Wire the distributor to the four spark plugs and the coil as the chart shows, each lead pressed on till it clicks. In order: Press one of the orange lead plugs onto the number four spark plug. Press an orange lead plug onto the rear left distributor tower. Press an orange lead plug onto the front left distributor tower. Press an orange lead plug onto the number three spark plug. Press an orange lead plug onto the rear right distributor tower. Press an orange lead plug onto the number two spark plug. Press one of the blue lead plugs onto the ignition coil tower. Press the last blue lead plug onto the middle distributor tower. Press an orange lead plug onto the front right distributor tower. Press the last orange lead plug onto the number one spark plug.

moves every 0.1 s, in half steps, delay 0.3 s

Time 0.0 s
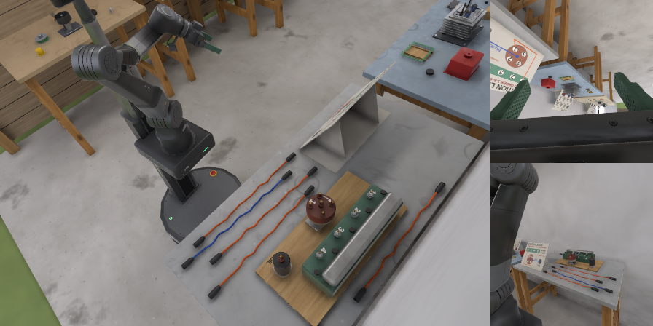C553 R443689539567571521462509592110e375629443

hold
B502502499
B507509497
R503502500 B514517495
B520526493
B526533490
B532539488
B536544487
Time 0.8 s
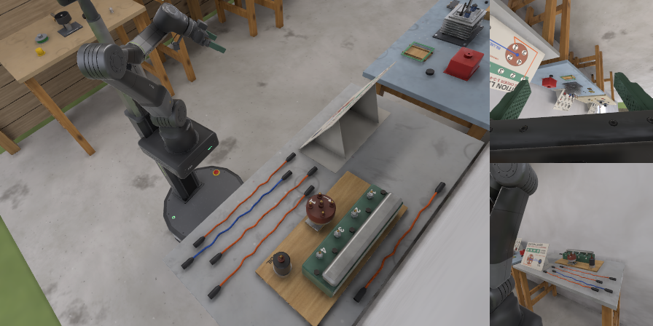C553 R454689540568571519464509593110e382629445

B539548485
B541550484
B542551484
B541551485
B540549485
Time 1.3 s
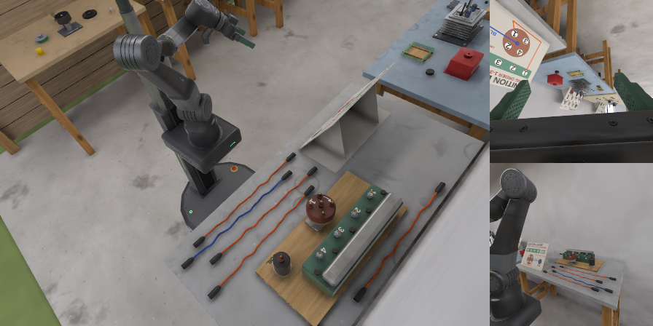C553 R485689542568571516468509594110e411629451

B537546486
B533541487
B528535489
B523528492
B517520494
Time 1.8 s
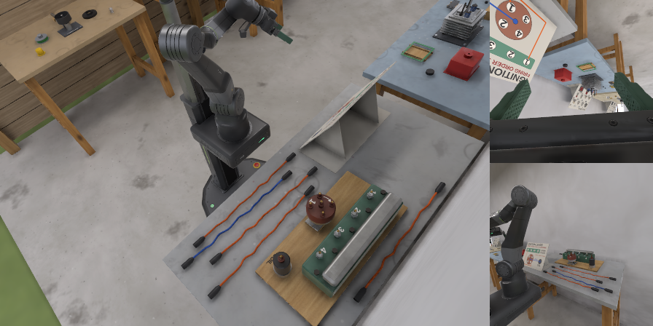C553 R520689543569571512474509596110e441629455

B510512496
hold
hold
hold
hold
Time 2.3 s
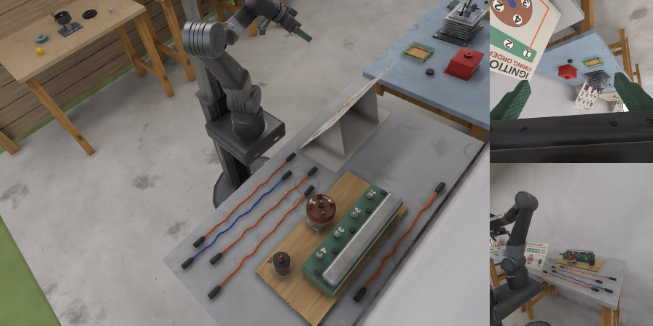C553 R534689542569571511476509597110e452629457

hold
R500494500e500494500
R500480500e500478500
R500466500e500464500
R500458500e500458500
R500462500e500458500
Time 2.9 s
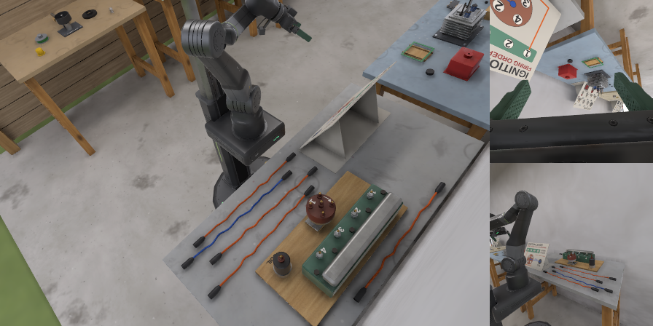C553 R533688542569571511475509597110e452627456

R501476498e499470502
hold
hold
hold
hold
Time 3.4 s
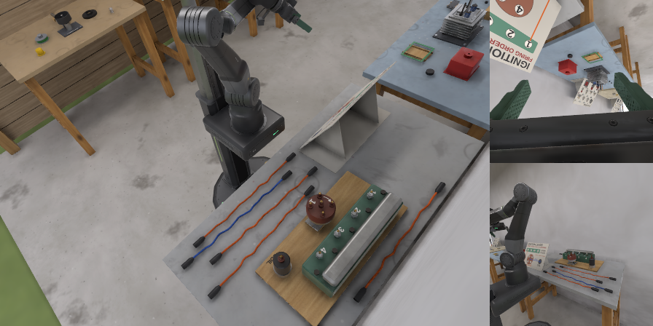C553 R533679542569571511476509597110e452619457

hold
R510504493499504502460
R522506481498510503460
R538512466496516505460
R551516449497522508500
R562518431497528508500
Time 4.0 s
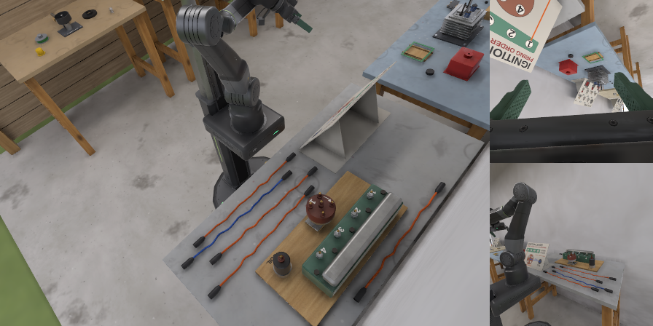C553 R535680541569572509478509597110e450618459

R564520418497530508460
R562522411497530508464
R557520405498530509500
R549520402500530507500
R542520399501530506500
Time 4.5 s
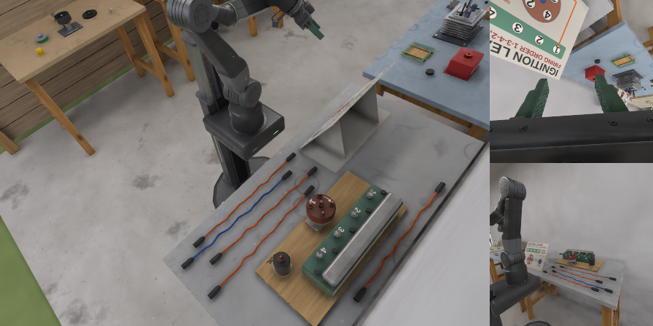C553 R549684524563577492499511599041e443614476

R534518395501530506500
R530518395502528504500
R522518391500528503500
R516516389500528503500
R508516390503526502500
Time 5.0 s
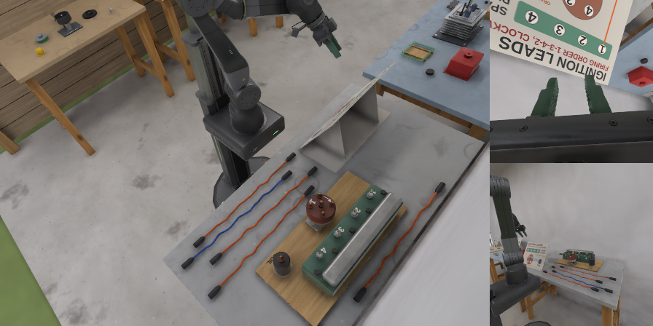C553 R561689497553582477525510596035e447611492

R500516390502526501500
R493516390502526501500
R488516390502526501500
R482514391501524498500
R476512392500524500500
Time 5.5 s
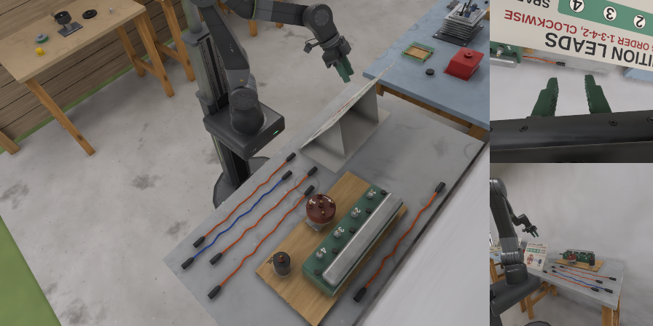C553 R564694467544584468548508587035e455610499

R468512393500524500500
R461514395501524498500
R456512399501524498500
R452512401500524500500
R445512403500524497500
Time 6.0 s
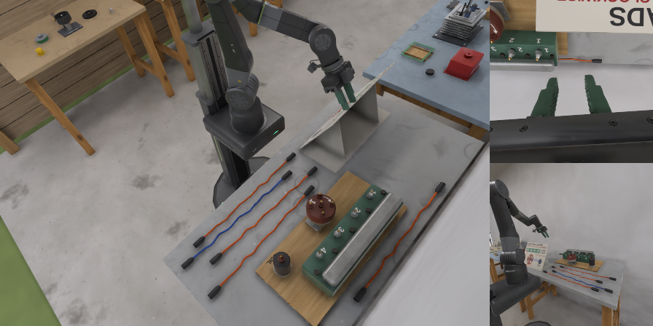C553 R558697438537584461566506575035e464609500

R441510405500524497500
R435510411498524499500
R431510412498522499500
R426510416498522499500
R422510421498522499500
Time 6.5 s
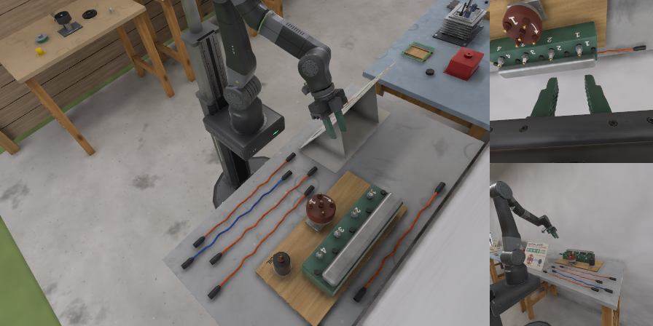C553 R541701409528584454582503557035e470609496

R417510427498522499500
R415508430497522498500
R409508434497522498500
R409508438498522499500
R416506449498520499500
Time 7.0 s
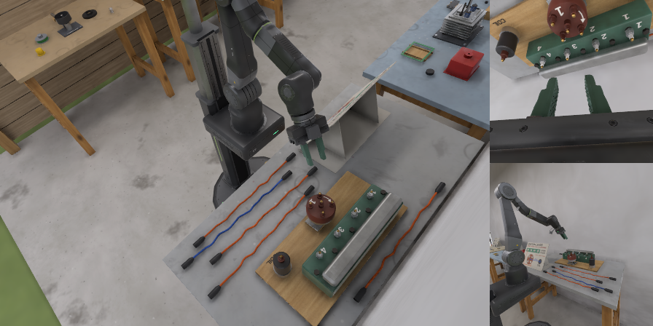C553 R520703388521583449592501539035e473610490

R427506460497516500500
R447504475497512500500
R465502483497508500500
R483502492
hold
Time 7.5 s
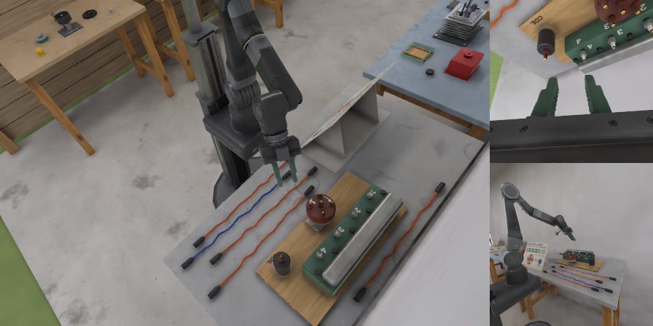C553 R499705375514582445597500524035e473610485

hold
hold
R495502496500504500500
R488504493500508500500
R475514483500512500500
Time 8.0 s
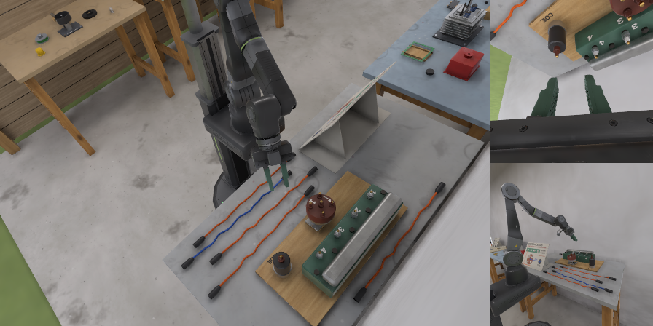C553 R497705374512582444597501523035e473610485

R463528472499518502500
R450546460499524502500
R441560453499526502500
R437566447499526502500
R437568447498528503500
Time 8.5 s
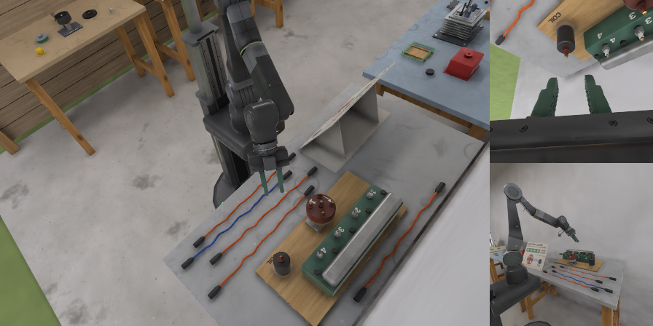C553 R491709369505582443599501511035e475612477

R435568446498528503500
R438568446497528500500
R437566445497528500500
R435566446498528503500
R437564445496528502500
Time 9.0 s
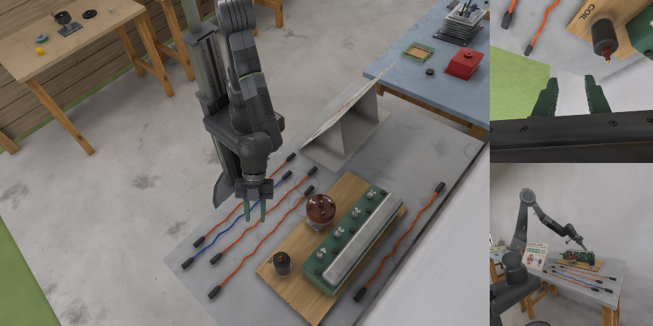C553 R473728355489581443599503485035e477620453

R437564445494528501500
R435564443494528501500
R437562445494528501500
R440562450493526500500
R447560455493526500500
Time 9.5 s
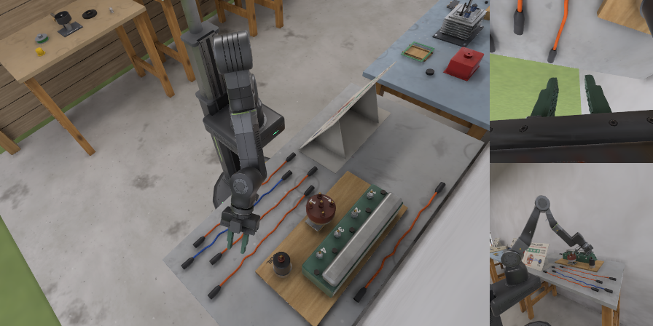C553 R456746340473580446591503460035e472634430

R457554465494524501500
R469544474497520500500
R481530486497516500500
R492518494497510500500
R498508499
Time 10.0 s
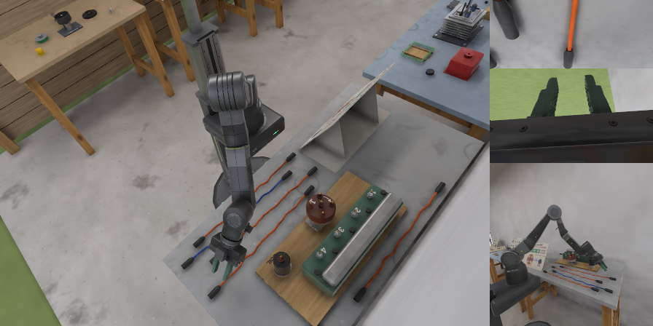C553 R442762327461577450579501439035e468649415

R500502500
hold
hold
hold
hold
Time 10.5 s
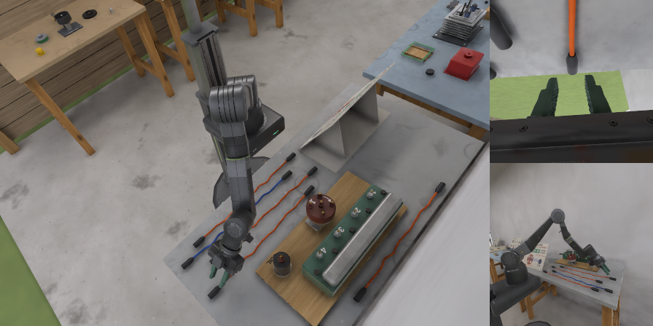C553 R440766326458577452575500434035e468652412

hold
R500498503
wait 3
R496510495500502500500
R492522487
R487532480500502500500
R486536479499504502500
R486534482499504502500
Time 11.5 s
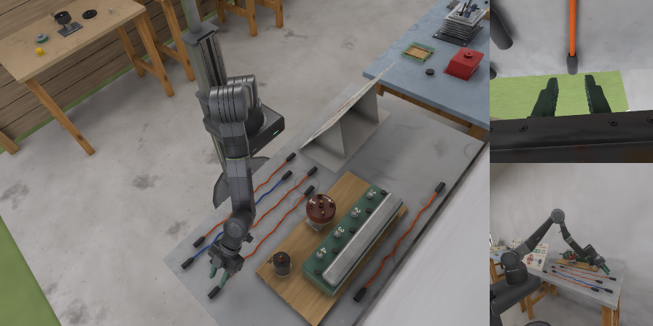C553 R439767325458577452575500433035e467654411

R488528486500504500500
R489520492
R494514495500502500500
R496506499
hold
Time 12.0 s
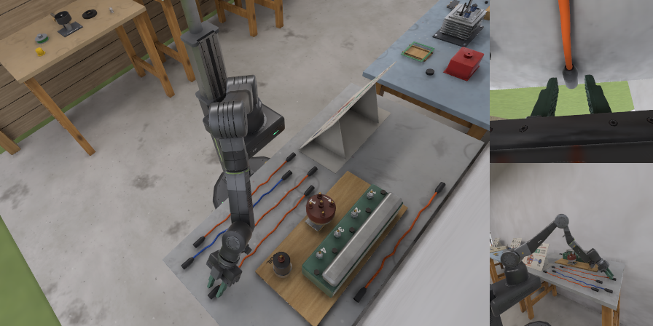C553 R436776320456577454572500431035e466663405

R499500502
R502500501500500500466
hold
hold
hold
hold
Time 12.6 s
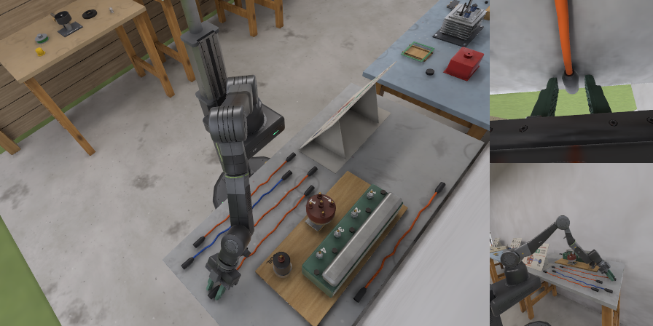C553 R435777319456577454572500431035e466664405

hold
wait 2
R499492502
R500484503500502497500
R505470504500506493500
R512460504502510487500
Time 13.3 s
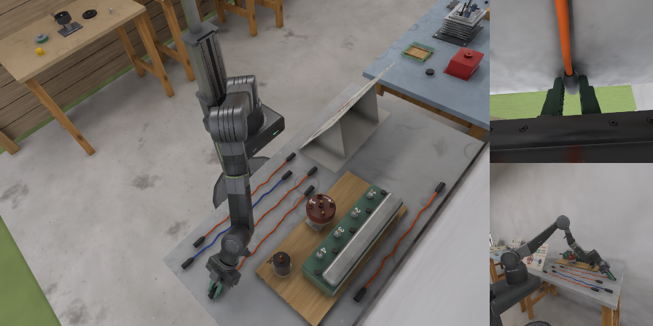C553 R435777319456577454572500431019e466663405

R525450507506516482500
R537446508508520476500
R546446509509520472500
R551446509509522472500
R556444509509522472500
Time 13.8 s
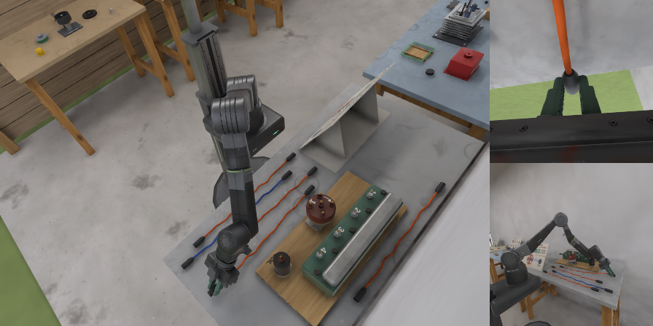C553 R438767320461583460565494424019e470656410

R558444509509522472500
R556444509509522469500
R556444509509522469500
R556444509510522470500
R558446509509522472500
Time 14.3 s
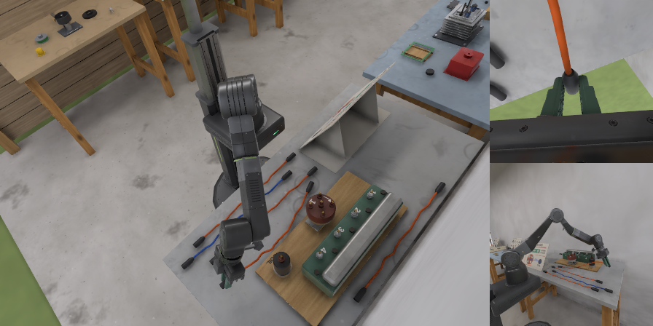C553 R453752322478594473545485412019e474648416

R560450510509522472500
R563452513509522469500
R565458514509522469500
R569464515507522470500
R572472514506520469500
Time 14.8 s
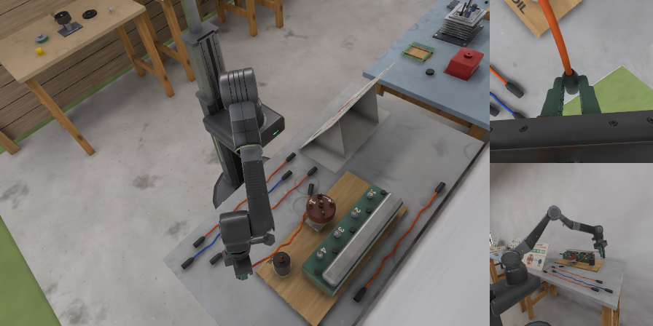C553 R469738324501599483521483404019e476644420

R575480514504518465500
R577488511502516464500
R580496510502514464500
R579504512503514467500
R575506517503516467500
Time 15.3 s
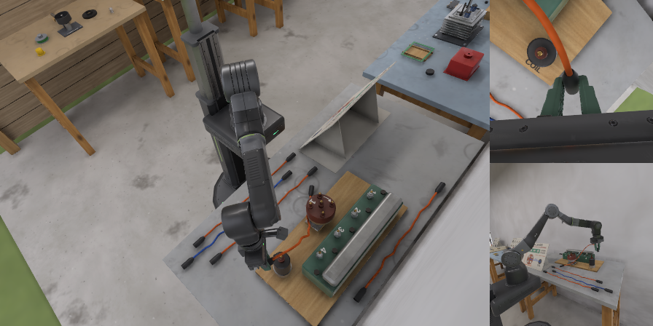C553 R489730327527595485498485401019e477641423

R571508526502516464500
R567512534502516464500
R562514537501516466500
R557518538501514468500
R545520529502512471500
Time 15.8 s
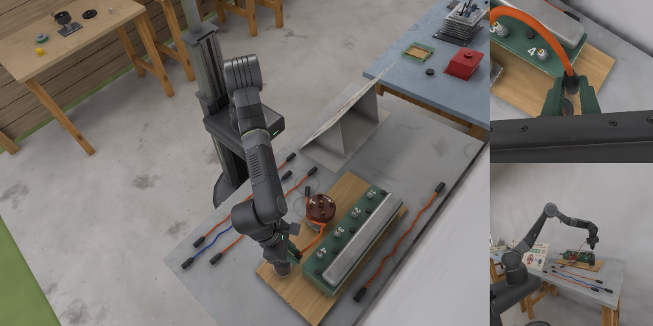C553 R510731332554582481480491402019e479638426

R537520518503510477500
R524516508501506486500
R515514504499502492500
R507508500
hold
